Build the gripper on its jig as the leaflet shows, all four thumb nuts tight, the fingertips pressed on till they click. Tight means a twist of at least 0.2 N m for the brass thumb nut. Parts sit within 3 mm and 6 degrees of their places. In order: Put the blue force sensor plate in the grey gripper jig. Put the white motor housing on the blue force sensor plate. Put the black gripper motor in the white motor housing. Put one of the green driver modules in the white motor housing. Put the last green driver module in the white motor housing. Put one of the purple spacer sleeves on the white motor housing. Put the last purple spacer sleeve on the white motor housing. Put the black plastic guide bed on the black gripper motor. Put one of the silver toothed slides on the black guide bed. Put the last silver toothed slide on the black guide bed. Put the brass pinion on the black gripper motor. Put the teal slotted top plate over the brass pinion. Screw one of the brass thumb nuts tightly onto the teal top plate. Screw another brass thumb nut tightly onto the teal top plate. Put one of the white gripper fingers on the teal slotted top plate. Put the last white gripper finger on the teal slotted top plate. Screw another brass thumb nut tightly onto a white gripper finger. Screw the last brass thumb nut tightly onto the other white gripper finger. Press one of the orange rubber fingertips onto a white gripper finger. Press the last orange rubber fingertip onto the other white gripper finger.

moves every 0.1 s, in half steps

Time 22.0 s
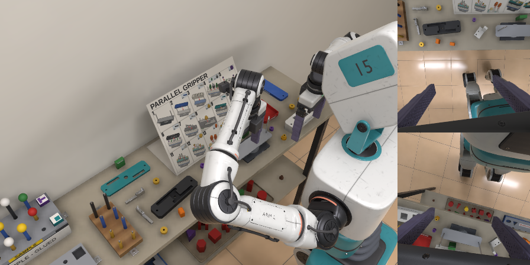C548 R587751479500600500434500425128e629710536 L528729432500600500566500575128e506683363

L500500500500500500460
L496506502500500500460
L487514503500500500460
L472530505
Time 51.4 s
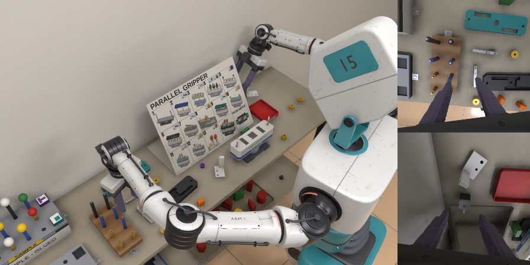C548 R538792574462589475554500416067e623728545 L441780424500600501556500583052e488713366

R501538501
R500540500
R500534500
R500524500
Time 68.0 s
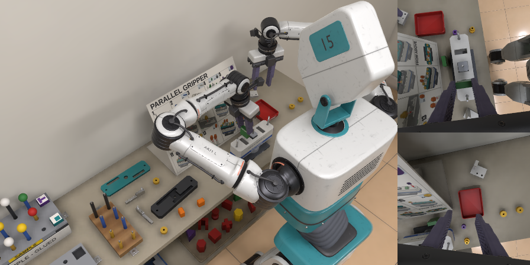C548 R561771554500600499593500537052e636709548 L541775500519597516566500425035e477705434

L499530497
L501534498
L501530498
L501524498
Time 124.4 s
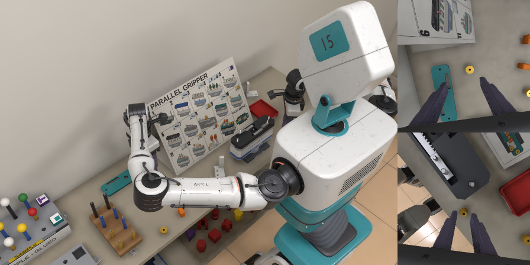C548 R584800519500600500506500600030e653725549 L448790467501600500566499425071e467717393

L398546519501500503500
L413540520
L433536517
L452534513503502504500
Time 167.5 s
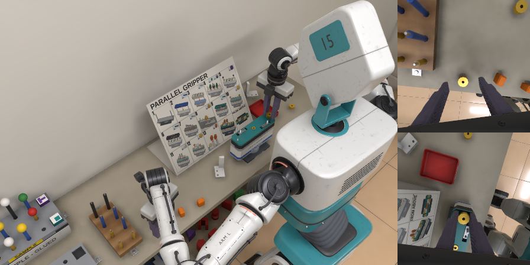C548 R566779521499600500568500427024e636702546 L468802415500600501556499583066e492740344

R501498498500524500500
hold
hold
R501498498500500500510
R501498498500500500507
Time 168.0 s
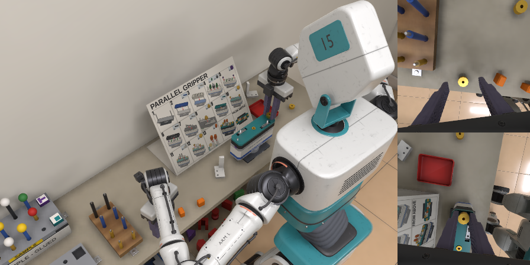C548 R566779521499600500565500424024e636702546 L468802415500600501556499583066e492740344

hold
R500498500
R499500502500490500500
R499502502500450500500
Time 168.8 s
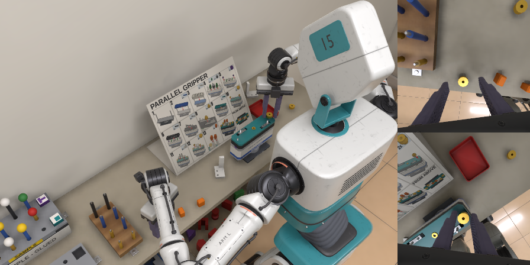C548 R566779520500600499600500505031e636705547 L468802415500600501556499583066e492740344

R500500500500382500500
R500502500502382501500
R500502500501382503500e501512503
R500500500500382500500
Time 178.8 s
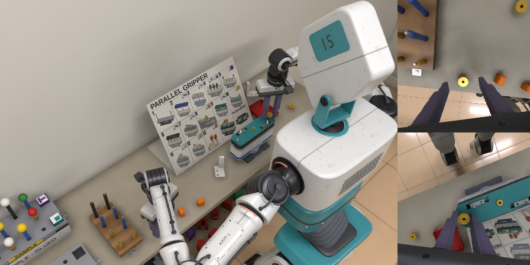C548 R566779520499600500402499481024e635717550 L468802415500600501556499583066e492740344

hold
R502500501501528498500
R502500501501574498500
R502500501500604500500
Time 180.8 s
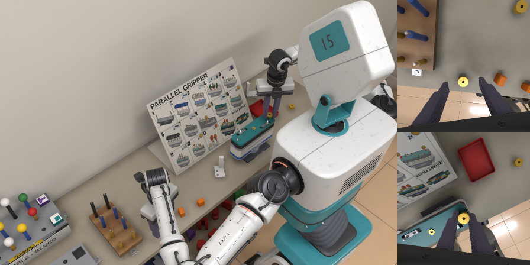C548 R566780520500600500600500504024e636707548 L468802415500600501556499583066e492740344

R502500501500518500500
hold
hold
R502500501500502500528 L500500500500500500474
hold
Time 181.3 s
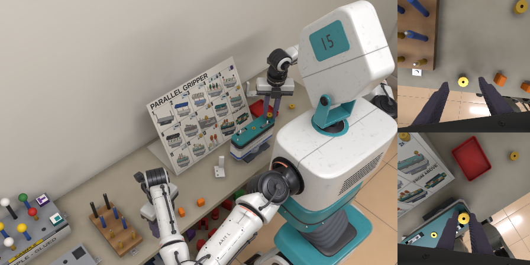C548 R566780520499600499600501497024e636707548 L468802415500600501556499583066e492740344

hold
hold
R500498500
hold
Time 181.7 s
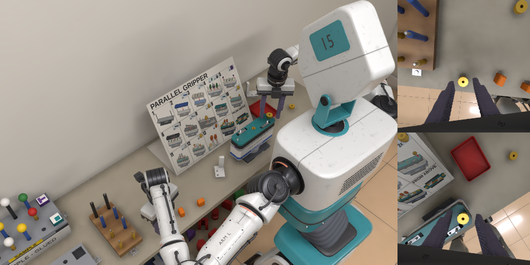C548 R566779521499600500600501497052e636707548 L468802415500600501556499583040e492740344

R500498500 L500498500500498500500
R500488500 L500492500500494500500
R499476502500498500500 L500484500500488500500
R499464515500488500500 L499480502500470500500
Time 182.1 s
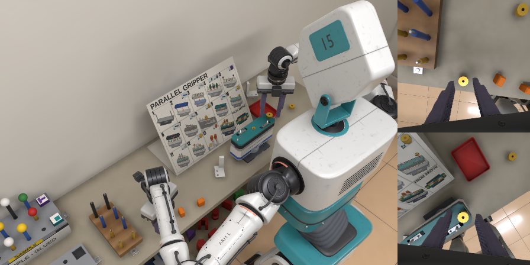C548 R566777521499600500600501497052e637706547 L468800415500600501552499586040e492740344

R499460531500474500500 L501482503500450500500
R498472555500454500500 L500490500500444500500
R498492578500436500500e512510502 L501498498500450500500e502506501
R496510597500420500500 L500510500500464500500
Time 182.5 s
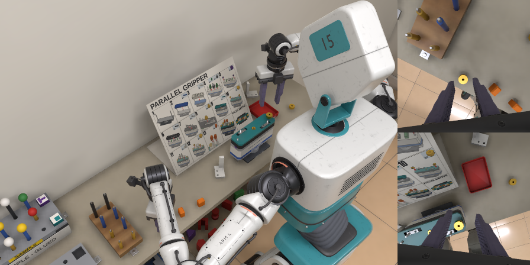C548 R565771532499600499596501529052e639706548 L468798415500600501516499599040e492740344

R496522611502410501500 L500520500500478500500
R496530615502406501500 L500520500
R495534613502406501500 L500516500500498500500
R494532605502412501500
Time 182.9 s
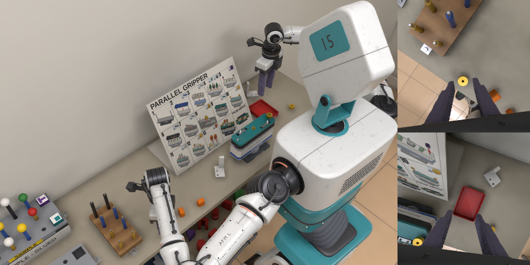C548 R565777556500600498555502583052e639713549 L468802415500600501506499600040e492740344

R494530598504420502500
R494528589504430502500
R493528578502440501500
R490524567502454501500
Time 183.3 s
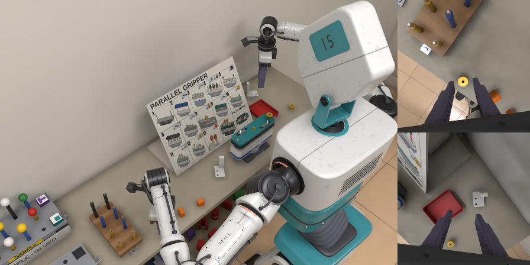C548 R563783576500600498505502600052e634718550 L468802415500600501506499600040e492740344

R488522557502466501500
R489522542504478502500
R491524525503488499500
R496522512503494499500
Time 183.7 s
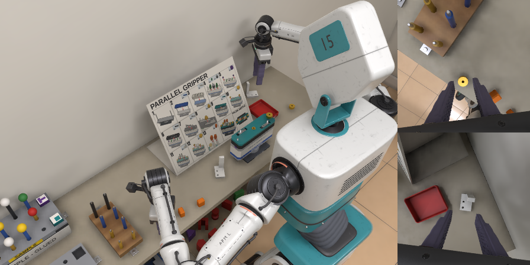C548 R562788585500600499487501599052e627721549 L468802415500600501506499600040e492740344

R498518504
hold
R500502500
hold
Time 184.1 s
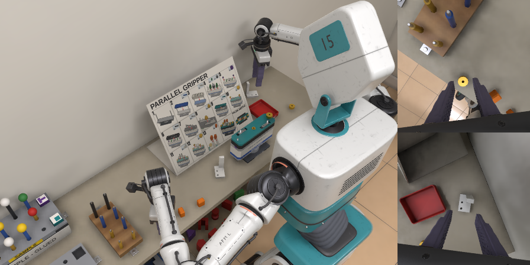C548 R561790586500600500486500599052e627722549 L468802415500600501506499600040e492740344

hold
L501510498
L499520497
L499528497
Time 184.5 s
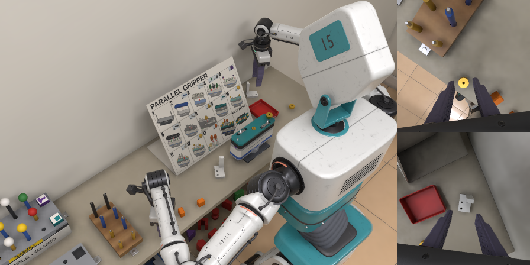C548 R561790586500600500486500599052e627722549 L468805415500600501506499600040e493740343

L500528500
L500522500
L500514500e498488499
Le498488499
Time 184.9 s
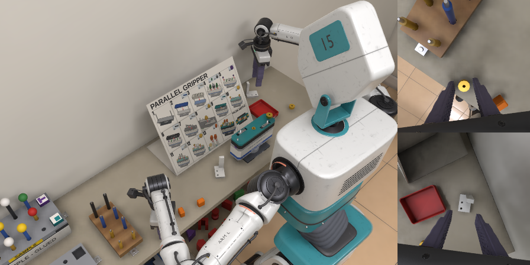C548 R561790586500600500486500599052e627722549 L468809415500600501507499600040e492738343

hold
hold
L500500500500500500460
hold
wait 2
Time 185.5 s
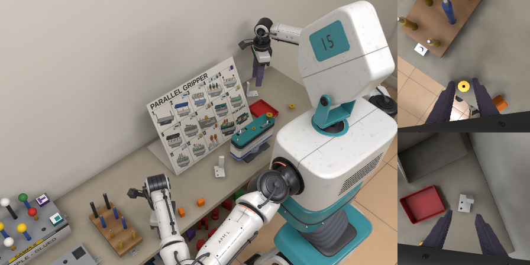C548 R561790586500600500486500599052e627722549 L468809415500600501506499600028e492738343

hold
hold
L500498500
L500486500
L503470504
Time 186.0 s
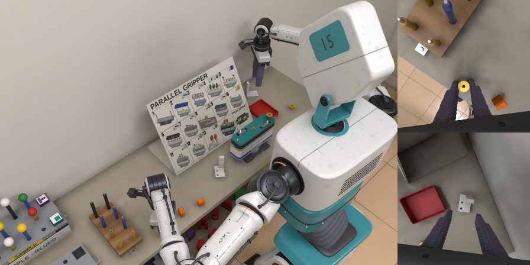C548 R561790586500600500486500599052e627722549 L468808415500600501506499600023e492738343

L514452525
L529440549
L544436575
L558440596
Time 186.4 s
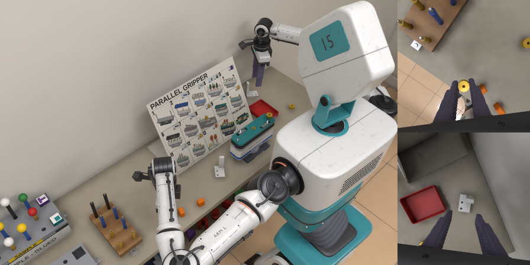C548 R561790585500600500486500599052e627722549 L474796425499600501506499600023e485733350

L569446606
L575452607e439424612
L583454605e453418620
L587454602e469418628
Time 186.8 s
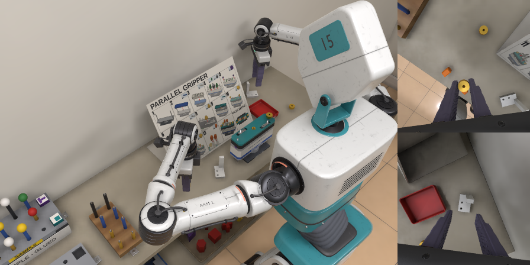C548 R561790586500600500486500599052e627722549 L489785447499600500507500600023e471716375

L588456598e485426632
L591456598e501430632
L594456597504500497500e516436628
L595456595e530442624
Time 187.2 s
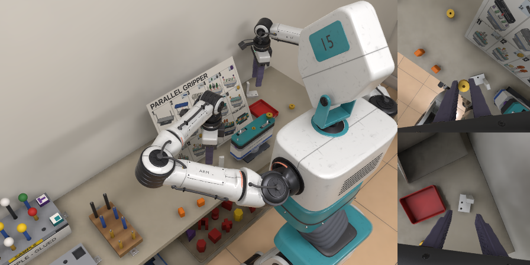C548 R561790586500600500486500599052e627722549 L509775468499600500507500600023e471700404

L589460589e537452614
L580466580e542464601
L568472569e541474580
L557480559
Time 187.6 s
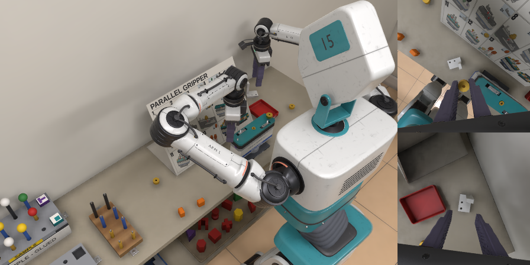C548 R561790586500600500486500599052e627722549 L526768485500600500507500600023e480692427

L542490545
L530498529503500499500
L515508515
L504514505
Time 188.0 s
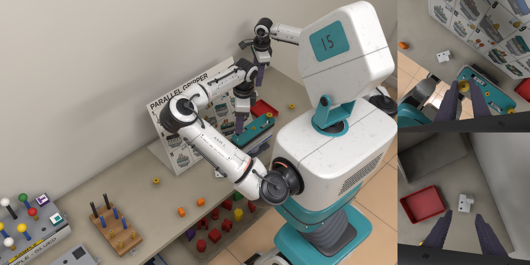C548 R561790586500600500486500599052e627722549 L533767492500600502507498600023e484691435

hold
L499504502
hold
L500500500
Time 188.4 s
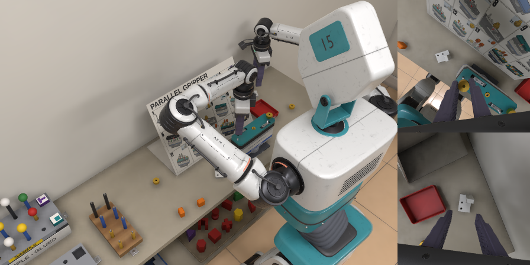C548 R561790586500600500486500599052e627722549 L533768492500600502507498600023e484691436

hold
hold
L500510500
L500520500
L500532500
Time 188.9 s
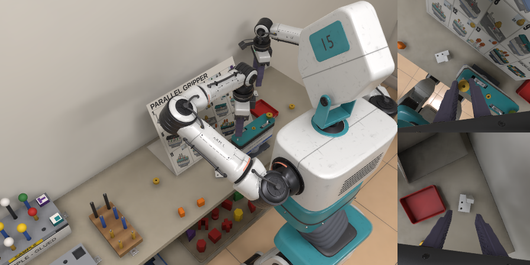C548 R561790586500600500486500599052e627722549 L533771492500600502507498600023e484692436

L500536500
L500530500
L500522500
L500514500
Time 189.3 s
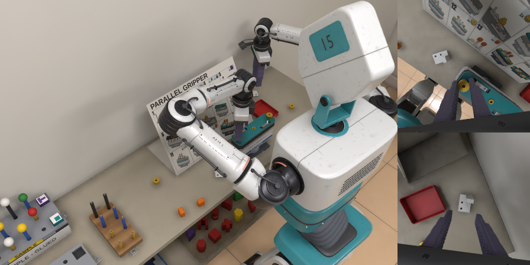C548 R561790586500600500486500599052e627722549 L533778492500600502507498600023e483695438

L500510500
L499506502
hold
hold
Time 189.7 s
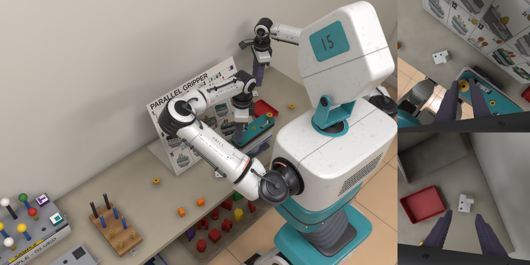C548 R561790585500600500486500599052e627722549 L533779492500600501507499600023e483696438

L501500503502548501500e497504501
L501500503502598501500
L501500503502616501500
L501500503501616503500e494520503
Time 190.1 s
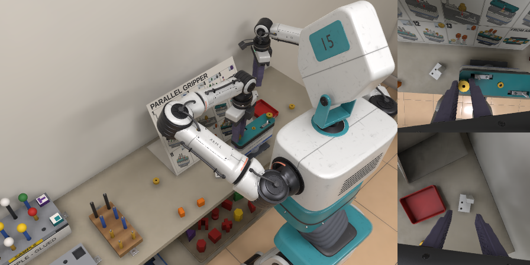C548 R561790586500600500486500599052e627722549 L533779492500600502568499574023e481699438

L501500503501616503500
L501500503499616502500
L501500503499616502500e494518503
L501500503501616503500
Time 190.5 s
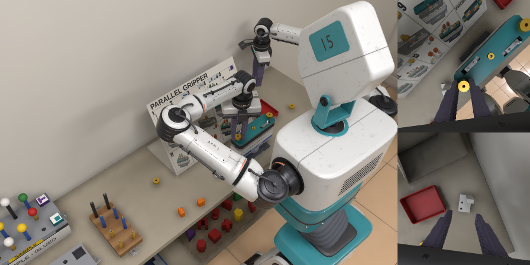C548 R561790585500600500486500599052e627722549 L533779492500600501600500496023e480703439

L501500503501618503500
L501500503502618501500e496516503
L501500503502616501500
L501500503501616503500
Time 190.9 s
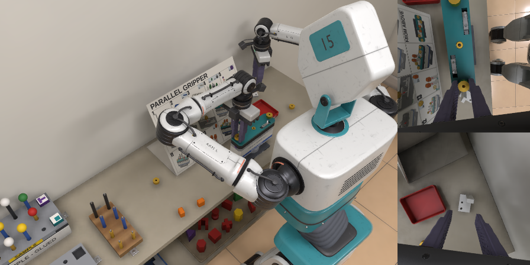C548 R561790586500600500486500599052e627722549 L533779492500600501561501421023e479707440

L499500502501616503500e496516503
L499500502502616501500
L499500502502616501500
L499500502501616503500e497510501
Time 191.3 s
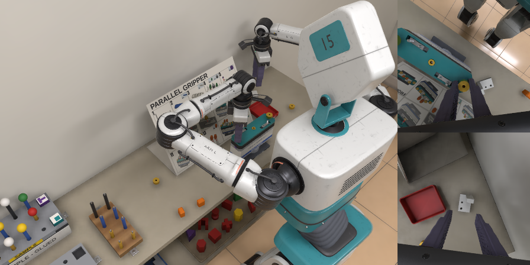C548 R561790586500600500486500599052e627722549 L533779492500600501478501402023e478712440

L499498502501616503500
L499498502502614501500
L499498502502614501500e499512502
L499498502502616501500
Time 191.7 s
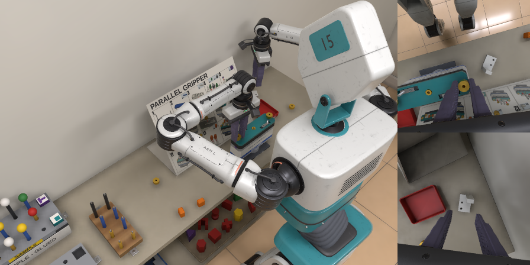C548 R561790586500600500486500599052e627722549 L533779492500600501412501453023e478714441

L499498502502616501500
L499498502501614503500e499508502
L499498502501614503500
L499498502501608503500
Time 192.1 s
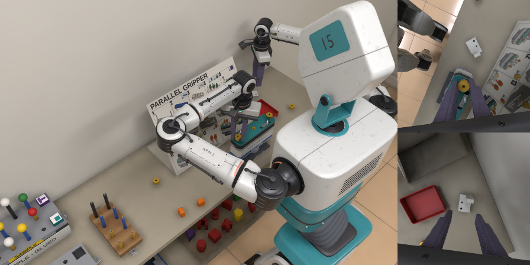C548 R561790586500600500486500599052e627722549 L533779492500600501407500537023e478717441

L499498502502568501500
L501498503502524501500
hold
hold
L499498502502500501510
